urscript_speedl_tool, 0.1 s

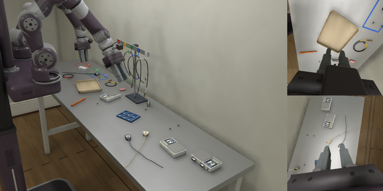R -82 505 1260, 47 82 -33, -57 0 -82, 27. L -383 623 1864, 11 98 -14, 75 1 66, 24. Base. Camera 819, 1 43 90, 100 -3 0

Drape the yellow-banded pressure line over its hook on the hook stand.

speedl(in_tool([0.000, 0.000, 0.000, 0.00, 0.00, 0.00]), a=5) # right
rq_move(182) # right
speedl(in_tool([-0.017, 0.062, 0.076, -0.11, -0.21, -0.68]), a=5) # left
rq_move(198) # left
set_base([0.000, 0.000, 0.00])
